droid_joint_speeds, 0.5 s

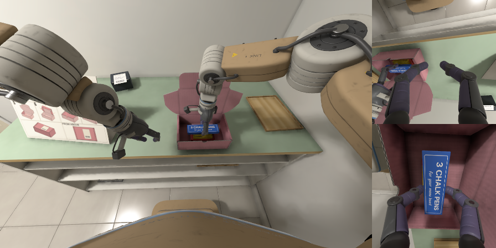R joints 106 -2 -118 72 -67 22 164, 444 -91 65, 0 0 -100, 100 0 0, 40, tips 0 -27 146, 0 29 146. L joints 118 23 -101 133 -68 0 103, 338 120 151, 25 -19 -95, 14 98 -15, 24, tips 0 21 146, 0 -20 147. Torso joints 459. Base. Head -2 51. Camera 102 -2 523, 63 -2 -78, -3 -100 0

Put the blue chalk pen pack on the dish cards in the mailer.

[-0.06, -0.01, -0.02, -0.04, 0.03, -0.03, -0.01, 0.79, 0.000, -0.030, 0.009, 0.000, 0.042, 0.014, 0.00, 0.00, 0.00, 0.00, 0.00, 0.00, 0.00, 0.81, 0.000, 0.000, 0.000, 0.000, 0.000, 0.000, 0.000, 0.000, 0.000, 0.000, 0.00, 0.00]
